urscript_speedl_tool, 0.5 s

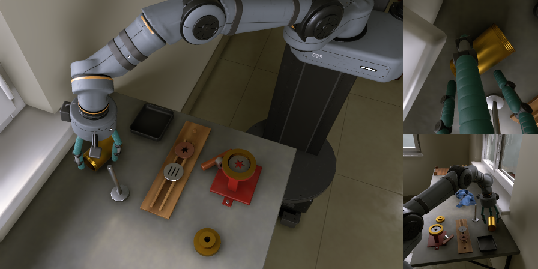R -275 776 503, -22 97 5, 58 9 81, 84. Base. Camera 826, 0 81 59, 100 -1 0

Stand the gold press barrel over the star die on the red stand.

speedl(in_tool([0.000, 0.000, 0.017, -0.01, 0.00, 0.00]), a=5)
rq_move(87)
set_base([0.000, 0.000, 0.000])
